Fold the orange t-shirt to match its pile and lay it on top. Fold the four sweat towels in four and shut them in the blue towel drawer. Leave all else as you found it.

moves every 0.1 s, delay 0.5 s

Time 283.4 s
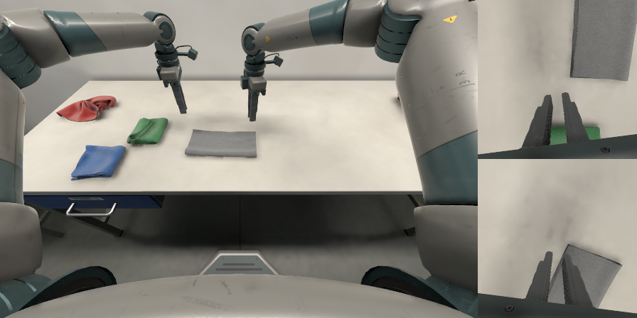C552 R513606385501600494526494404018e575516335 L439600390501600496520496402018e388525324 E500552

R501498488503478502500 L456484488500485500500
R501499487502478503507 L456485486500485500505
R501499486502478503500 L456486485500485500500e478497479
R501500486502477503511 L455486485500485500503
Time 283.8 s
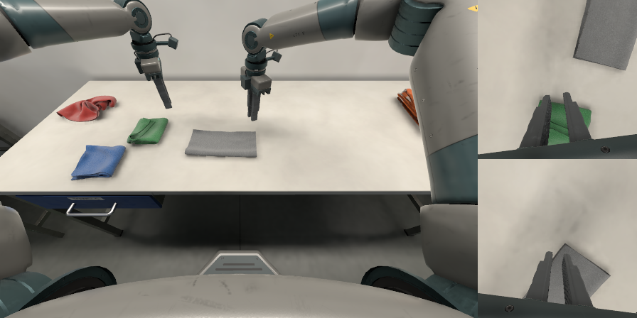C552 R513604382501600498549498413018e579514333 L426593388500600500537500407022e379521317 E500552

R501500486502477503500 L455486484500485500500
R501500486501477503503 L455487483499485500500
R501501485501478503500e514505498 L454489482499485501500
R501502485501478503503e514505498 L453490482499486501505
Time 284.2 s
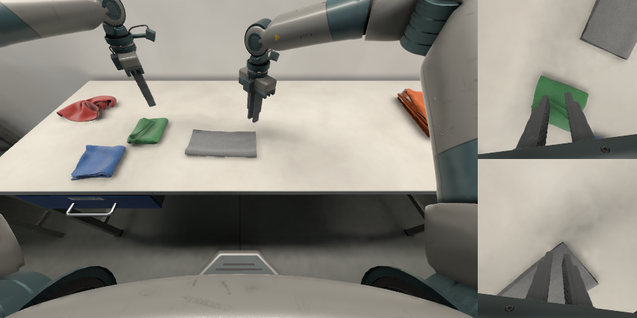C552 R513604378498600501568502427025e584514332 L412589384500600501552500414027e370521309 E500552

R502503484502478503500 L452490481500486501500
R502504484502478503503 L451491480500486500500
R502505484502478504500 L451493479500485500500e480504474
R501506484501478504503 L451494478500485500504
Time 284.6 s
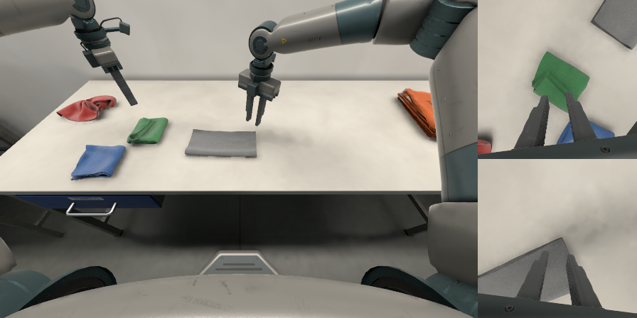C552 R513604374495600502584506446032e589515331 L398585380501600500565500424030e362520301 E500552

R502506484501479503500 L453494479500486501500
R502507485501481503500 L457495479500487501500
R502506487501484502500 L464497483500489501500
R501505489501487502500 L471498485500491500500
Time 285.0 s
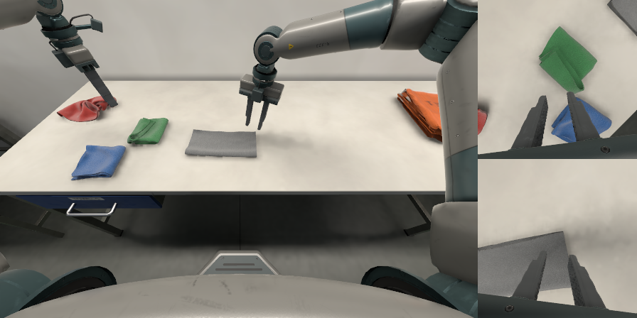C552 R514605370491600502594509467038e594517331 L383583374501600500576500435035e355522293 E500552

L482499490
hold
R501500498500498500500 L497498497
hold
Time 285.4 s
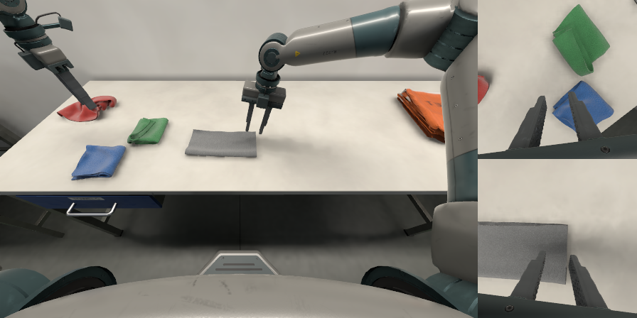C552 R514608365487599501598513488041e598520330 L369582368500600501585500447039e350524285 E500552

hold
hold
hold
hold
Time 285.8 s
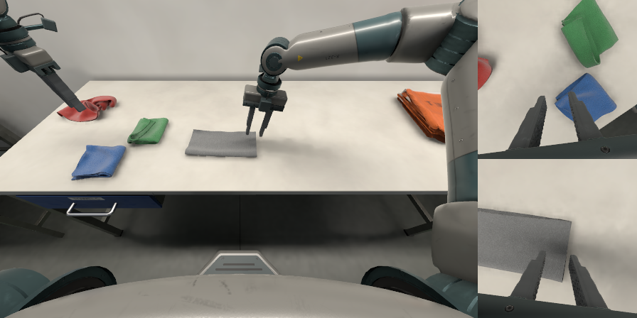C552 R514608364486599501599514495041e600521330 L364582366501600501587500451039e348525282 E500552

hold
L502498500
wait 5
R502499499 B500501500
R503499499
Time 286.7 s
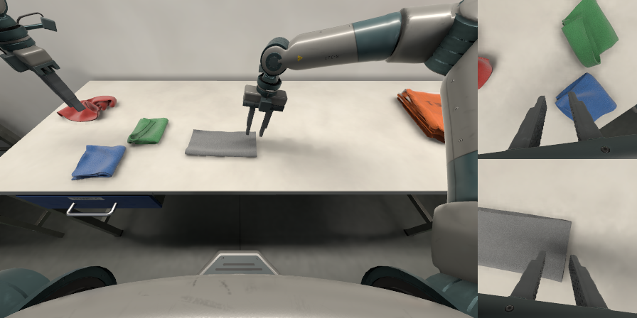C552 R514609364486599501599514496041e599521330 L364581366500600501587500451039e348525282 E500552

R504499499 B500503500
R505499498 B500504500
R506500498 B500505500
R507500498 B501505500
R509499499 B501506500
R510499499 B500507500
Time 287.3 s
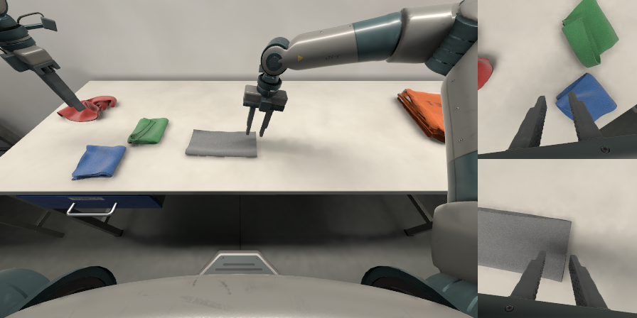C552 R514609364486599501599514496041e600521330 L364581366500600501587500451039e348525282 E500552

R510499499e506499497 B500508500
R511499498 B501509500
R512499498 B501509500
R514500499 B500510500
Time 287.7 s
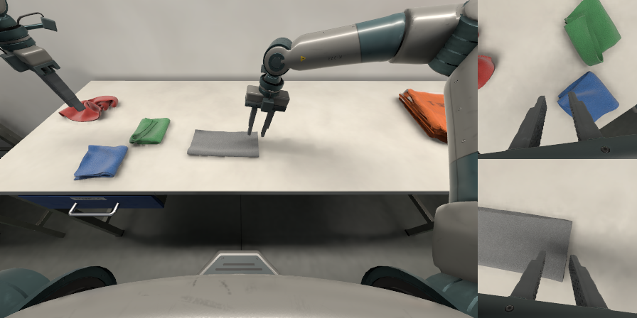C552 R516609364486599501599514496041e601522329 L364581366500600501587500451039e348525282 E500552

R515499498 B500511500
R516499497 L501498498 B501512500
R516499498 B501512500
R517500499 B501513500
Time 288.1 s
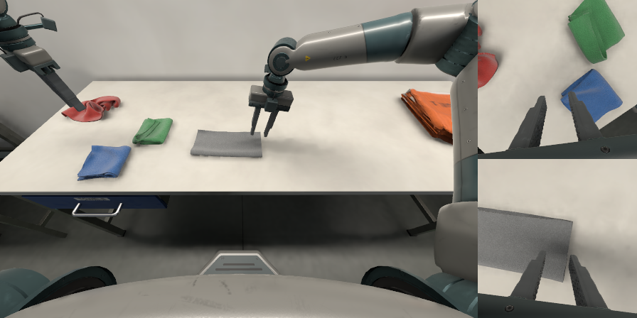C552 R520609363486599501599514496041e604521328 L364581366501600501587500451039e348525282 E500552

R518499498 B501514500
R519499497 B501514500
R520499497 B501514500
R521499498 B501515500
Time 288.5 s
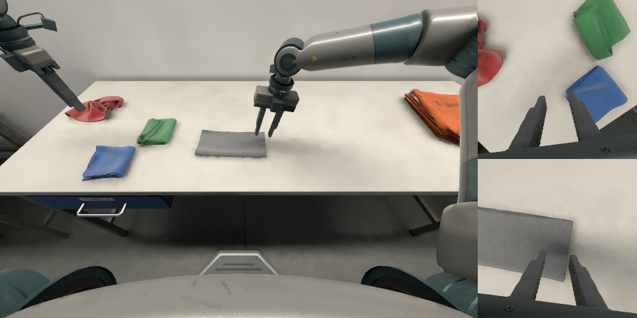C552 R524609363486599501599514496041e608522326 L364581366500600501587500451039e348525282 E500552

R522499498e514500491 B501516500
R521499498 B501517500
R522499498 B501517500
R522499498 B501517500
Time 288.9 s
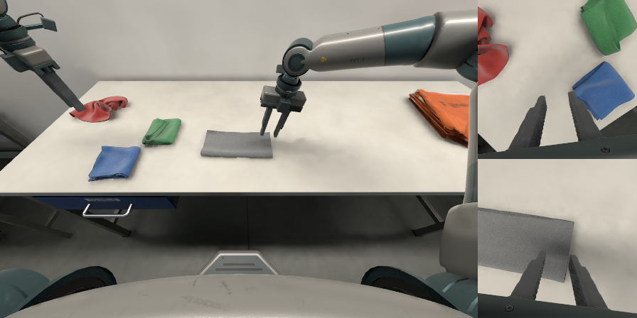C552 R529609363486599501599514496041e613523324 L364581366501600501587500451039e348525282 E500552

R523499498 B501517500
R524500497 B501517500
R524499497 B501518499
R524499497 B501518500
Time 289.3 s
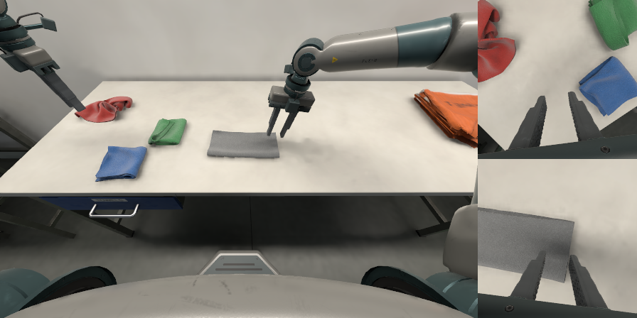C552 R536608362486599501599514496041e617522321 L364581366501600501587500451039e348525282 E500552

R524499498 B501518500
R524499498 B501518500
R525500498e515502488 B501519500
R525500498 B501519500
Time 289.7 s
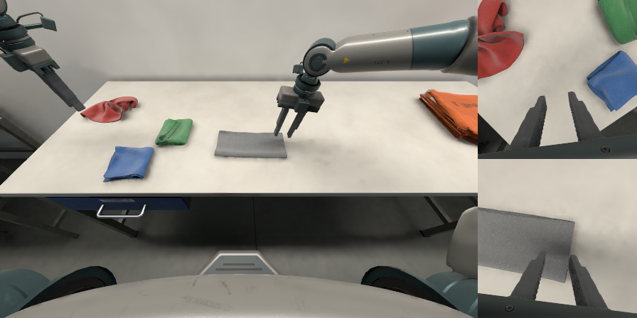C552 R543608362486599501599514496041e623524317 L364581366500600501587500451039e348525282 E500552

R524499497 B501518500
R524499497 B501518500
R525499497 B501518500
R524500498 B501518500
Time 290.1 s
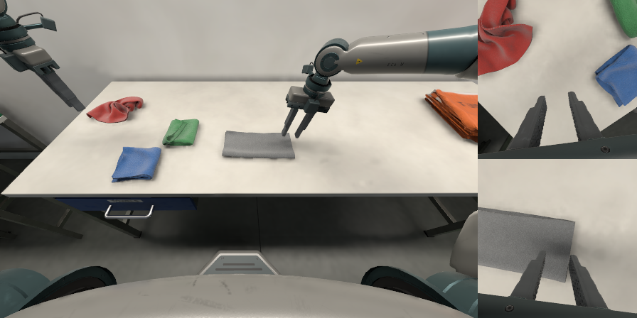C552 R550608362486599501599514496041e628525313 L364581366500600501587500451039e347525282 E500552

R524499498 B501517500
R524499498 B501517500
R523499498 B501517500
R523499498e510501489 B501517500
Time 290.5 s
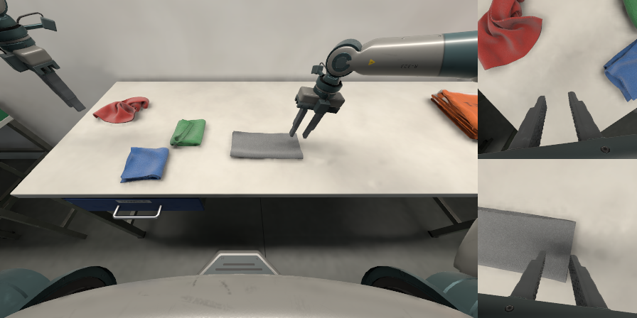C552 R557608361486599501599514496041e633526309 L364581366500600501587500451039e348525282 E500552

R521499498 B501517500
R522500498 B501516499
R521499498 B501516500
R521500497 B501515500
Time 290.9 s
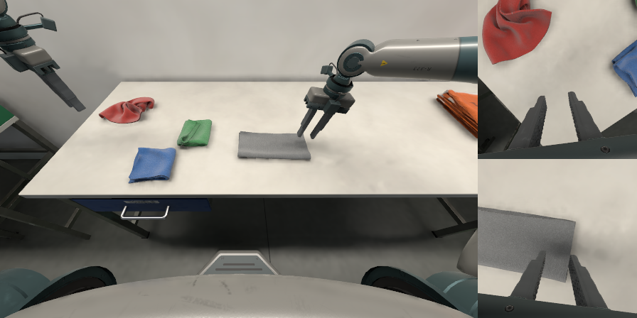C552 R565608361486599501599514496041e637527305 L364581366500600501587500451039e347525282 E500552

R520500497 B501514500
R518499497 B501513500
R518500498 B501513500
R517499498 B501513500
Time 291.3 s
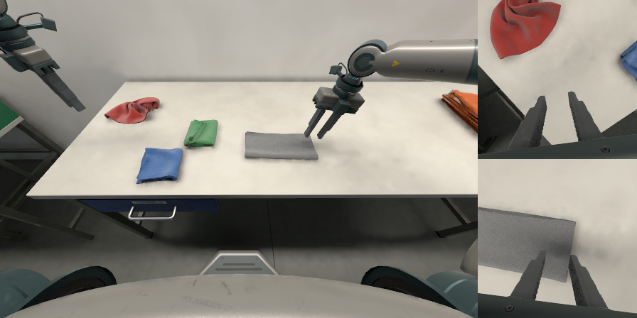C552 R571608360486599501599514496041e641528301 L364581366501600501587500451039e348525282 E500552

R516499498 B501512500
R515499498 B501512500
R515499498 B500511500
R514500499 B500510500
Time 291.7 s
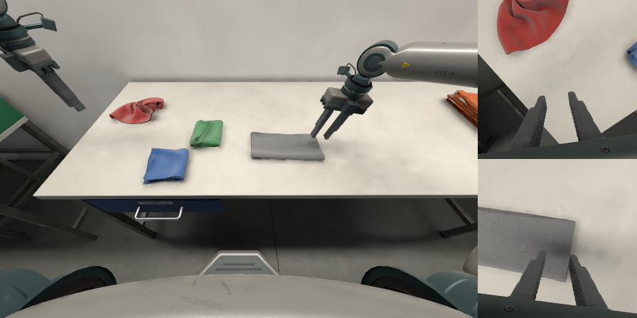C552 R577608360486599501599514496041e644529298 L364581366500600501587500451039e347525282 E500552

R513499498 B500508500
R512500499 B501508500
R511500499 B501507500
R509499499 B501507500
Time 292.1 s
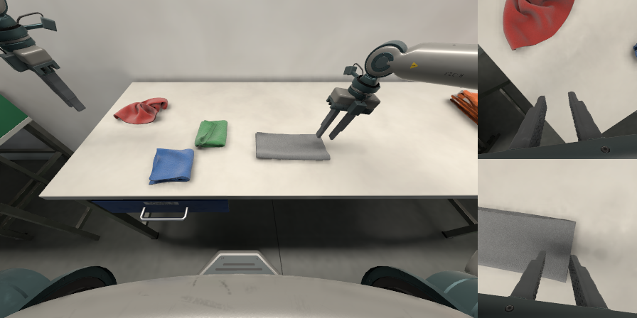C552 R582608360486599501599514496041e646530295 L364581366500600501587500451039e348525282 E500552

R508499499 B500506500
R507499498e501498498 B500505500
R506499498 B500504500
hold
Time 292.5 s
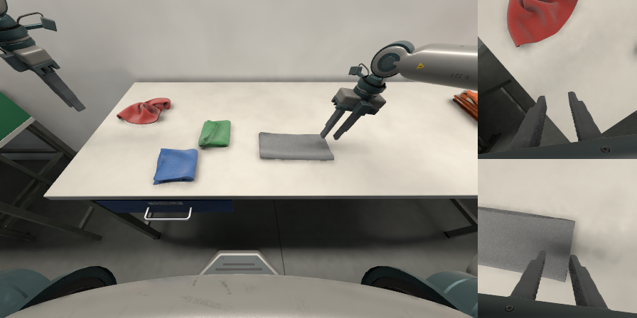C552 R585609360486599501599514496041e648531293 L364581366500600501587500451039e347525282 E500552

R504500499 B500502500
hold
hold
hold
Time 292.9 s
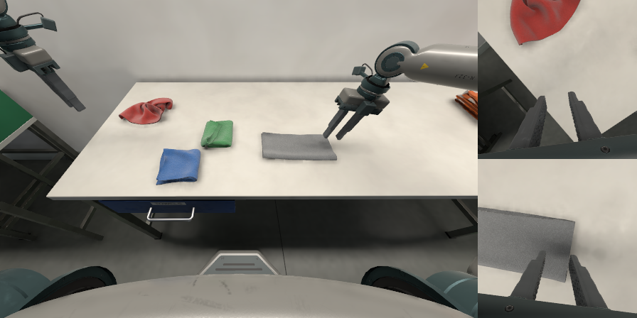C552 R588608359486599501599514496041e649531292 L364581366500600501587500451039e348525282 E500552

hold
R501503500
R501506500
R501513501
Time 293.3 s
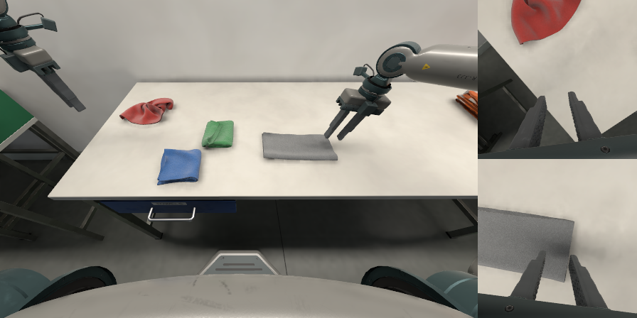C552 R589609359486599501599514496041e649531291 L364581366500600501587500451039e347525282 E500552

R502518502500499500500
R502522501
R502523501
R501523500
R500522500
R500519499
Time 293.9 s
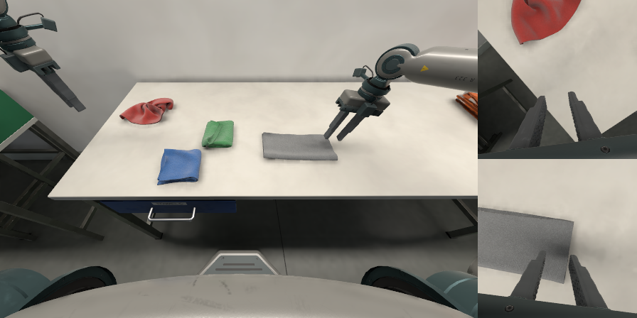C552 R589611360486599501599514496041e649533292 L364581366500600501587500451039e348525282 E500552

R500515499
R500509499
hold
hold
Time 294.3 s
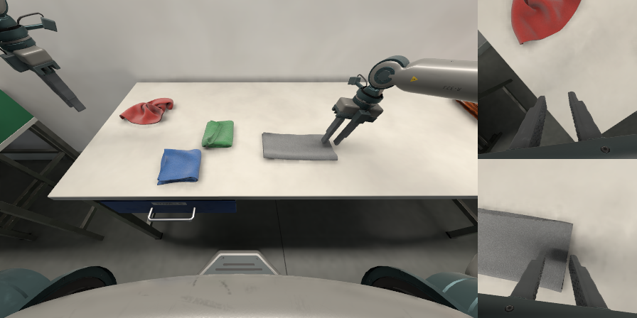C552 R589619360486599500599514497041e648536293 L364581366500600501587500451039e347525282 E500552

hold
R499503499500500501490
R498503499500500502500
R498503499500500503497
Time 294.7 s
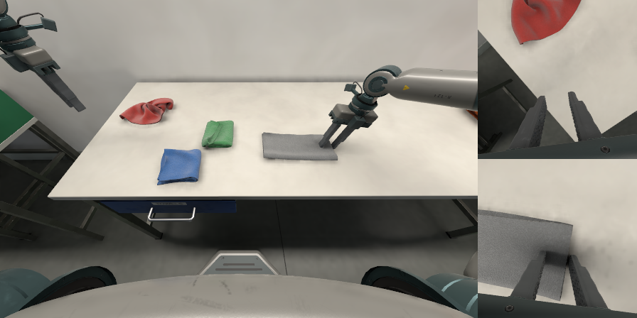C552 R589623360486599501599514497041e649537294 L364581366500600501587500451039e348525282 E500552

R497503499500500503492
R496503499
R496503499500500502497
R495503499500500502500
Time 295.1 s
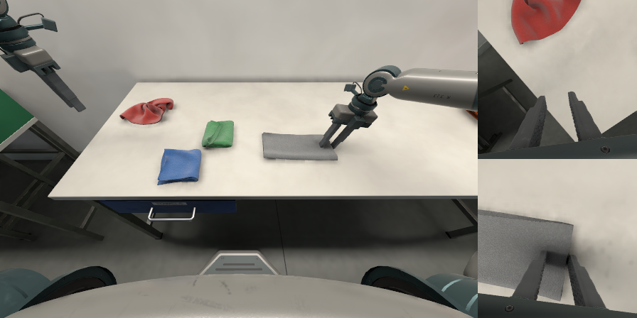C552 R589623361486599501599514497031e649537294 L364581366500600501587500451039e348525283 E500552

R496503499500500502493e499498501
R496503499500500503500e499498501
R496502498500500502493e498500503
R496503498500500502493
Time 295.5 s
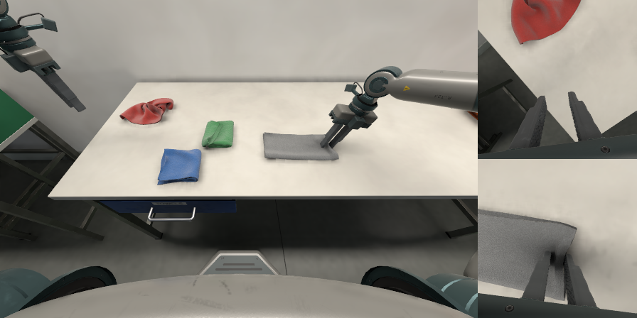C552 R588623361484599501599516497021e649538293 L364581366500600501587500451039e348525283 E500552

R497503498500500502494
R498503498500500502495
R498503498500500501495
R499503499499500500495
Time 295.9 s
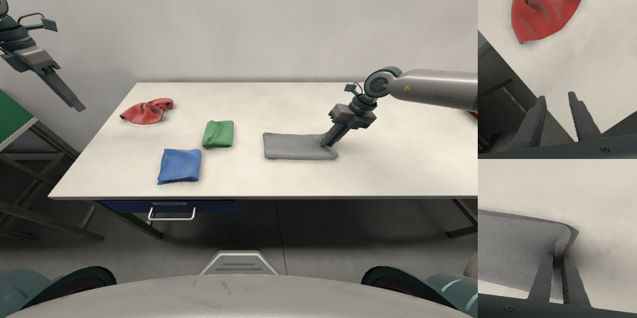C552 R587622361481598501598519497011e649537293 L364581366500600501587500451039e348525283 E500552

R499503499499500500495
hold
R500503498500500500500
hold
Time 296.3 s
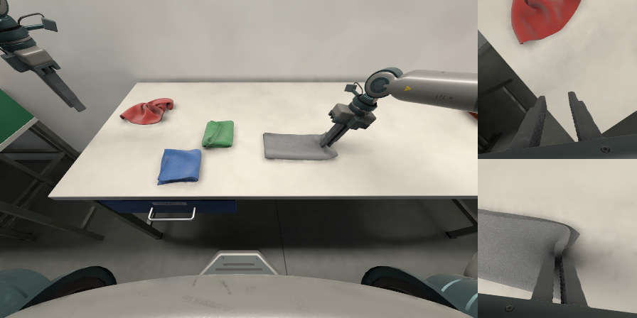C552 R586623361479598501598521497010e649538293 L364581366500600501587500451039e348525283 E500552

hold
hold
hold
R498499499500500497500
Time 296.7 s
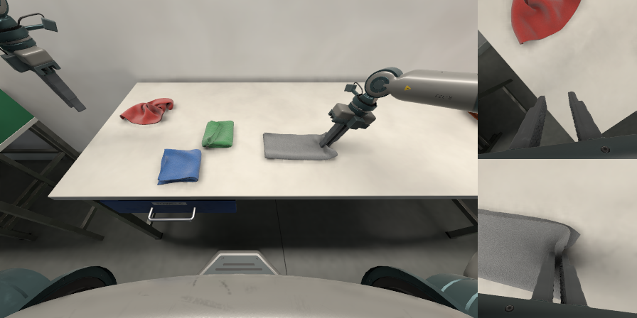C552 R586622361479598500598521497009e649538293 L364581366500600501587500451039e348525283 E500552

R497495499500500495500
R494488499500500492500
R491483499499500489500
R488478499499500487500
R484474500499500485500
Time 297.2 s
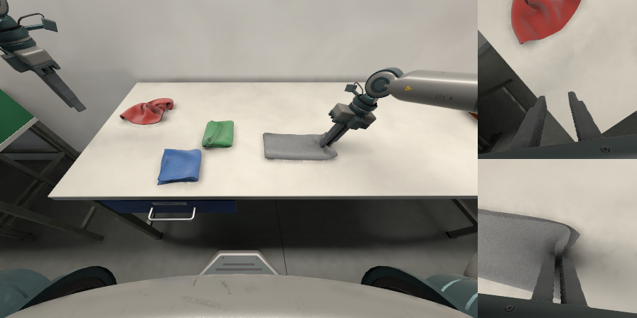C552 R586622361479598501598521497009e649538293 L364581366500600501587500451039e348525283 E500552

R481473500500500484500e467468530
R478473500500500484500e463468532
R475475499500500484500
R473477500499500484500
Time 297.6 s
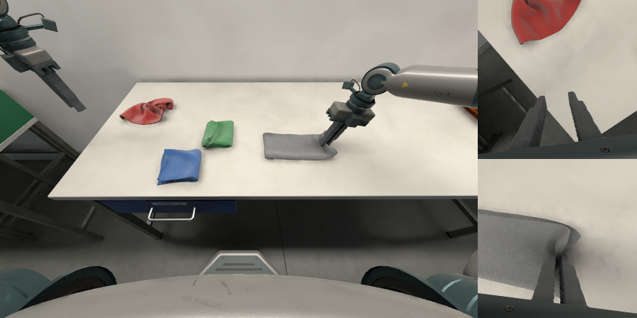C552 R584619361487599501599513497008e645534297 L364581366500600501587500451039e347525282 E500552

R471479500499500483500
R470482500499500483500
R468484500499500483500
R467487500500500484500
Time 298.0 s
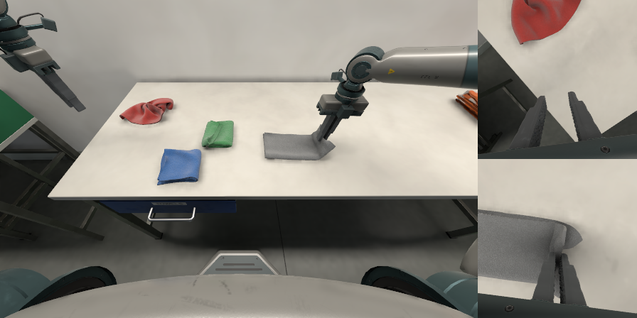C552 R578611361503600500600497497008e636524305 L364581366500600501587500451039e348525282 E500552

R466490500500500484500e439481530
R466493500500500484500
R466496500500500484500
R466499500500500484500
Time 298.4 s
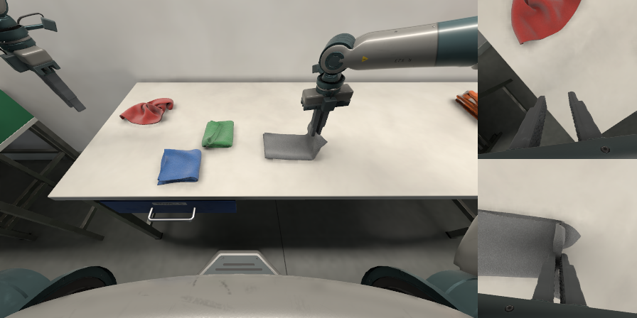C552 R569605361521598499598479497008e621516316 L364581366500600501587500451039e348525282 E500552

R467502500500500484500
R468505500499500484500
R470508500499499484500
R471511500500499484500
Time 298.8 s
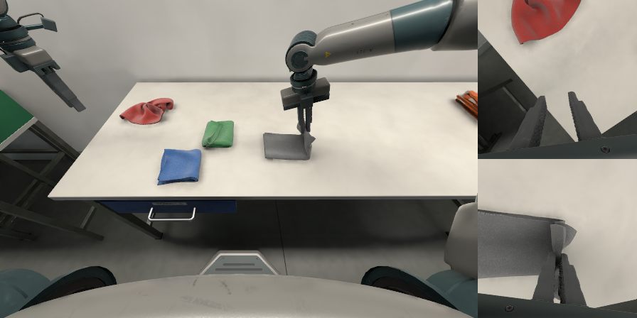C552 R558602361538593499593462497008e602511325 L364581366500600501587500451039e348525282 E500552

R473514500500499484500
R474516500500500484500
R477518499500500484500
R480519500500500485500e441525508
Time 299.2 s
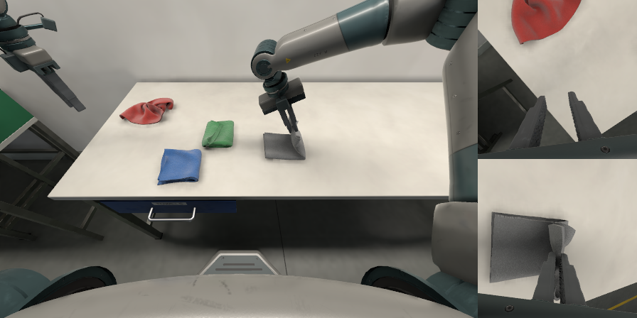C552 R548603362553585498585447497008e581512332 L364581366500600501587500451039e348525282 E500552

R483520499500499485500
R487519499500499486500
R490517499500499488500
R493513499500500491500
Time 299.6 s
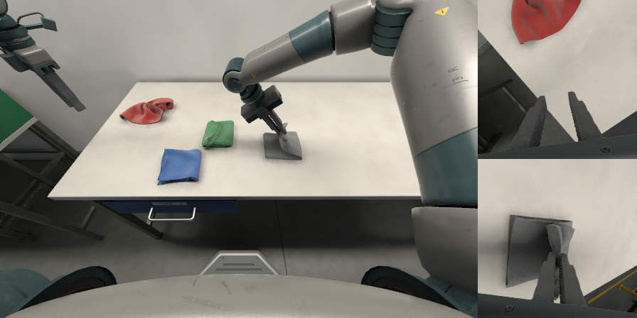C552 R539607362567574497574433498008e562518337 L364581366500600501587500451039e348525282 E500552

R496509499
hold
hold
hold
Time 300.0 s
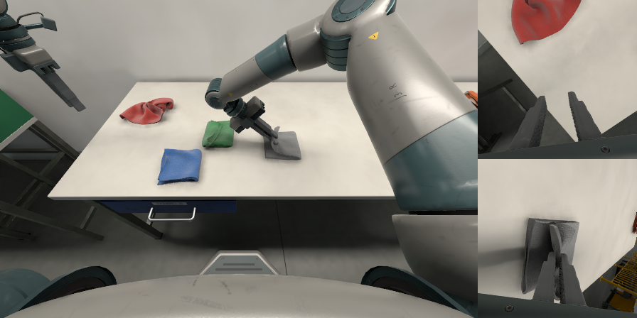C552 R534613362578563497563422498008e547525338 L364581366500600501587500451039e348525282 E500552

hold
hold
hold
R501499500
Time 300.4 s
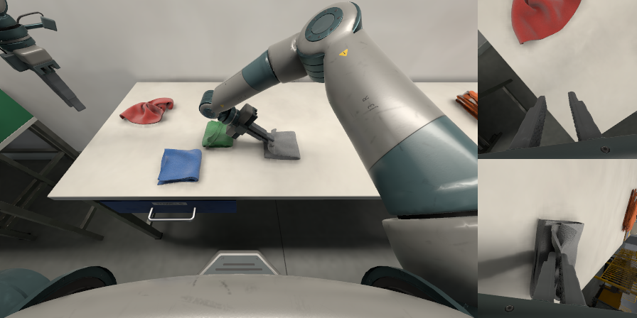C552 R532616362582558497558418498008e543529338 L364581366500600501587500451039e348525282 E500552

hold
R502499500500500499500
hold
R501500499
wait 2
R503496499500500500516
R506493499500500500532
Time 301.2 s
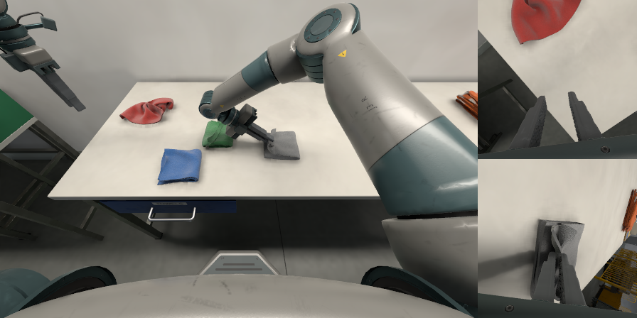C552 R532616362582558497558418498008e543529338 L364581366500600501587500451039e348525282 E500552

R508490499
R508490499500500501517
R508490499
R507491499
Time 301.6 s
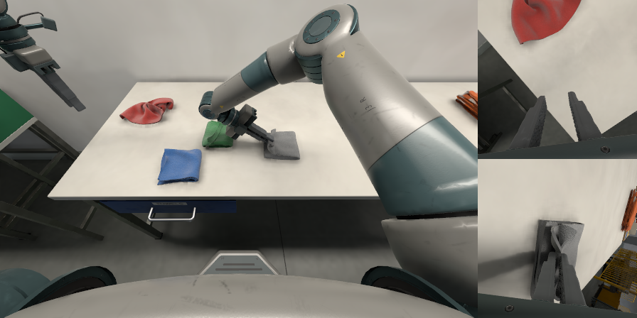C552 R532617362582557497557418498008e543529338 L364581366500600501587500451039e348525282 E500552

R506493499
hold
hold
R501498499
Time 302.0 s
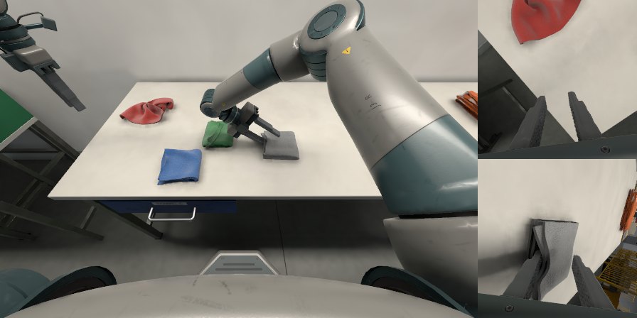C552 R534613362582558497558418498055e545526338 L364581366500600501587500451039e348525282 E500552

hold
hold
R497499499
R492498499
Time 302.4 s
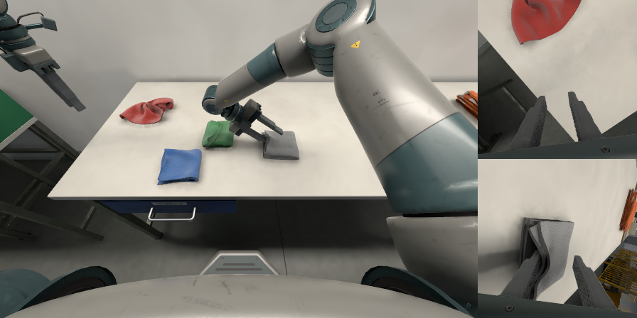C552 R536612362582558497558418499055e547525338 L364581366500600501587500451039e348525282 E500552

R486497499501500502500
R481495499501500503500
R479493499501500504500
R479491499501501505500
R480488500501501506500
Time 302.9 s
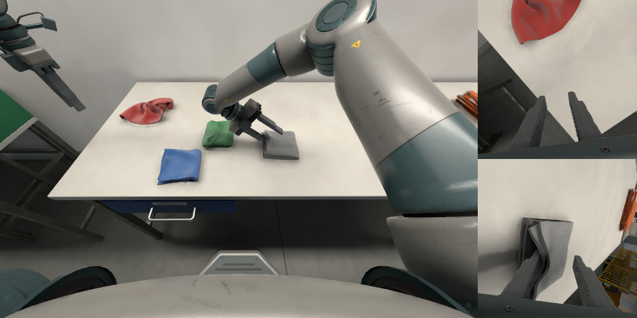C552 R535612362582558497558418498055e546525338 L364581366500600501587500451039e348525282 E500552

R482486499502501508500
R484484499502501508500
R486482498502502509500
R489483499502502507500
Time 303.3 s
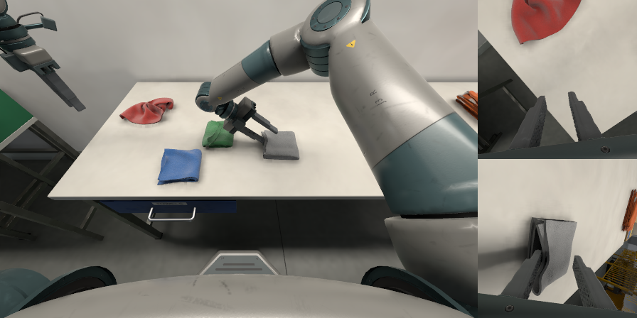C552 R529610362579561497561420498055e543524337 L364581366500600501587500451039e348525282 E500552

R492485499502501506500
hold
R499494499
hold
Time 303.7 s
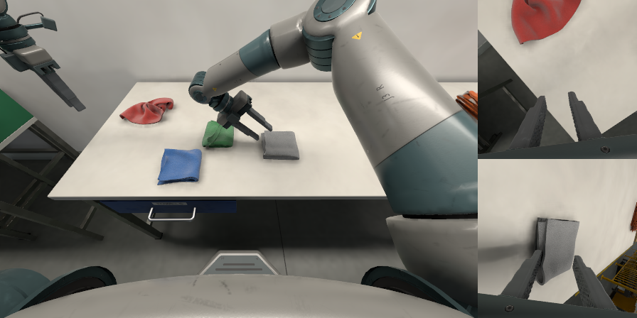C552 R523606362574567498567426495055e544521336 L364581366500600501587500451039e348525282 E500552

hold
hold
R500497498501502503500 L505500502501503500500
R500494497502503506500 L510501505501505501500
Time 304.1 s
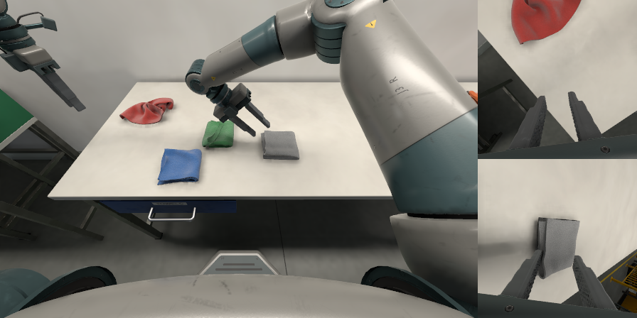C552 R521602362571571498571429494055e545518336 L364581366500600501587500451039e348525282 E500552

R499491496503505510500e517488498 L516502510502509501500
R500488494504506513500 L522503513502512502500
R500486493504507516500 L526505516503515502500
R501483493505507518500 L529506518503517502500
R502483492505508519500 L531506520504518501500
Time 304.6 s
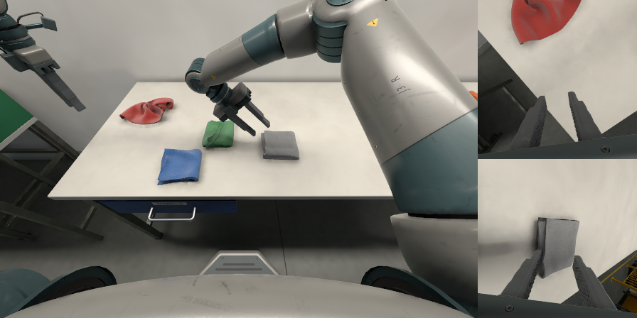C552 R521602362570572498571430493055e547517335 L365581366501600501586500450039e348525283 E500552

R504482492506508519500 L531506521504519501500
R505482491506509520500 L531506521504519502500
R506481491506509520500 L531506521504519502500e515497521
R508481491506510519500 L532506521504519502500
